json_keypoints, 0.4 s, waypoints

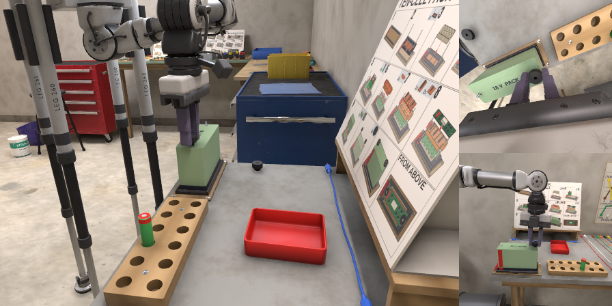R 762 -56 126, 0 0 -100, 51 -86 0, 24. Camera 1273 -373 327, -72 59 -37, 64 77 -3
{"arm": {"points": [762.1, -56.1, 246.1, 750.9, -36.9, 126.2, 773.3, -75.0, 126.1]}}

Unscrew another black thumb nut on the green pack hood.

{"arm": {"points": [762.3, -55.9, 244.9, 741.7, -53.8, 125.0, 782.7, -57.8, 124.9]}}
